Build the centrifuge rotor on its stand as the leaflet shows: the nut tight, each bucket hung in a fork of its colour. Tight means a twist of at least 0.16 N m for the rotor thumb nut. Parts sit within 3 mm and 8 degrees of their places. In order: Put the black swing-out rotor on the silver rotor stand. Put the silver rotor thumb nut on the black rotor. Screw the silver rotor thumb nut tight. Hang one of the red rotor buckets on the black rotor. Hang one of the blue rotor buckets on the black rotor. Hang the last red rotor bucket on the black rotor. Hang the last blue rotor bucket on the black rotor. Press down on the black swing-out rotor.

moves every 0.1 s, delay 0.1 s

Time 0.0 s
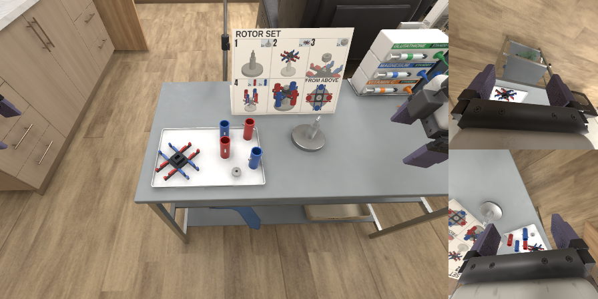C556 R591577310499600501477501403094e634519240 L367594328504600507478495597094e363565245

hold
B500497500
B500490499
B500480497
B500469496
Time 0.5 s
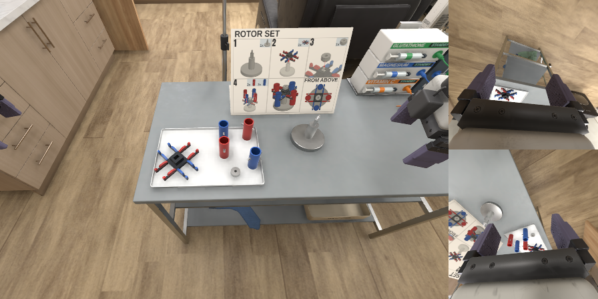C556 R591577310499600502477501403094e633519240 L366594329504600507478495597094e362565245

B500458495
B500449494
B501442492
B501437491
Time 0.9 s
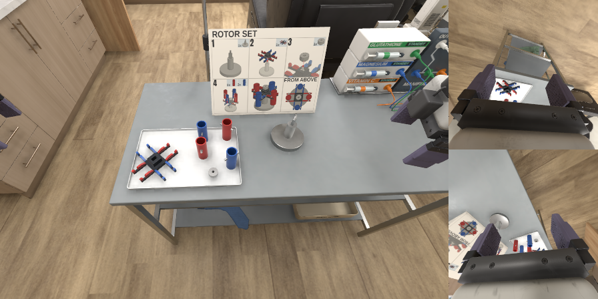C556 R591577310499600502477501403094e631519241 L367594329504600507478495597094e360565245

B501432491
B502429491
B503428491
B503429491
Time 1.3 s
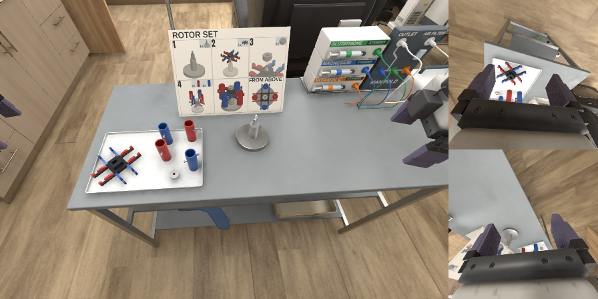C556 R591577310499600501477501403094e630519241 L367594328504600506478495597094e359565245

B503431491
B503435492
B504440492
B504447493
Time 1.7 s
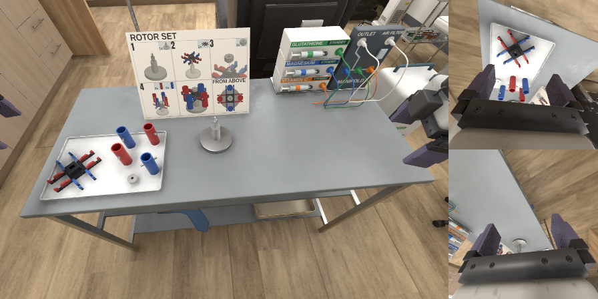C556 R591577310499600502477501403094e630519240 L367595328504600507478495597094e359565245

B503455494
B502464496
B502473497
B502484498
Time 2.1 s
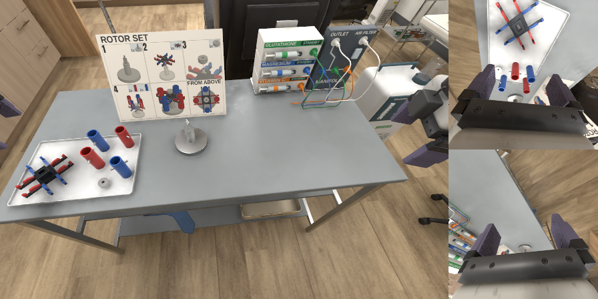C556 R591576310499600501477501403094e632519240 L367595328504600506478495597094e361565245

hold
hold
hold
hold
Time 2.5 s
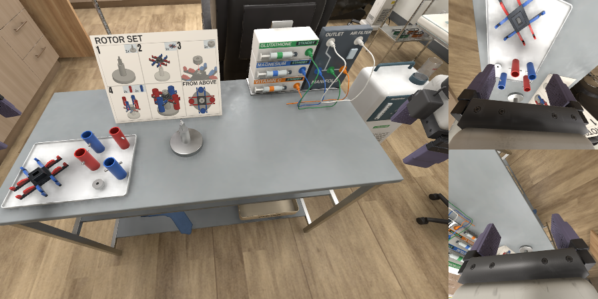C556 R591577310499600502477501403094e634519240 L367594328504600507478495597094e363565245

hold
hold
hold
L495509498501506502460
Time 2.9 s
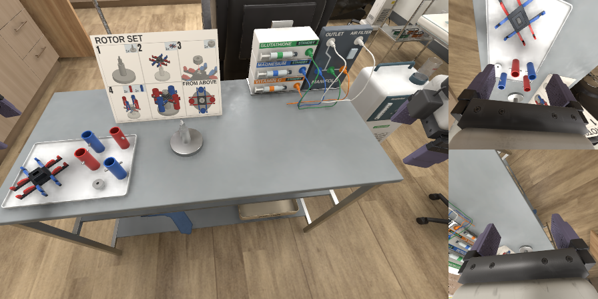C556 R591577310499600502477501403094e634519240 L367594328504600507478495597094e363565245

L491519497501513503460
L488528494501519504460
L487532494501522505500
L485534494501524505460
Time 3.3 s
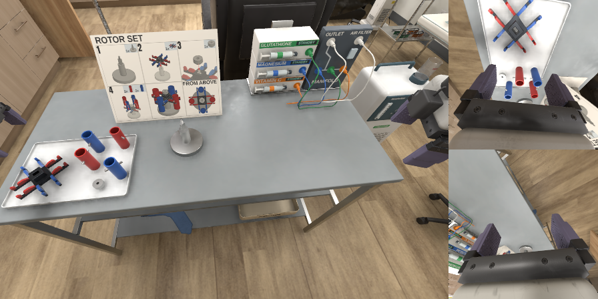C556 R591577310499600502477501403094e634519240 L363603327501600507498493600085e362567243

L486534494500524504466
L487534494498524503500
L487534494497523502500
L489535494496523501500
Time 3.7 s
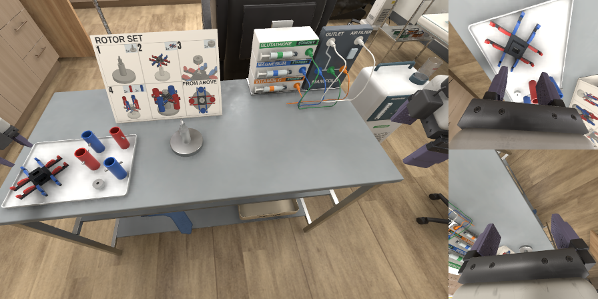C556 R591577310499600501477501403094e634519240 L357617324498600506532495594049e360571240

L491534494495522500500
L494527496496518499500
L497518498497512499500e502501503
L499508500499506500500e501498502
